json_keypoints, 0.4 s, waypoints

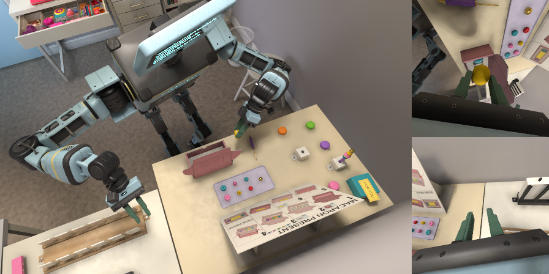R 531 -380 961, 73 1 -68, 0 -100 -2, 28. L 448 99 894, 3 -60 -80, 78 -49 39, 36. Base. Camera 800 -256 1752, -42 24 -87, 58 81 -6
{"right": {"points": [443.0, -381.6, 1042.1, 531.1, -356.0, 961.1, 531.1, -403.8, 960.2]}, "left": {"points": [445.3, 170.8, 990.5, 470.5, 85.5, 905.1, 426.5, 113.0, 883.2]}, "base": [0.0, 0.0, 0.000]}

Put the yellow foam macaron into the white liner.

{"right": {"points": [443.0, -381.7, 1042.0, 531.1, -356.1, 961.1, 531.2, -403.9, 960.1]}, "left": {"points": [438.5, 72.7, 924.6, 453.6, -16.3, 840.7, 400.3, -1.3, 833.9]}, "base": [-0.1, -0.1, 0.000]}
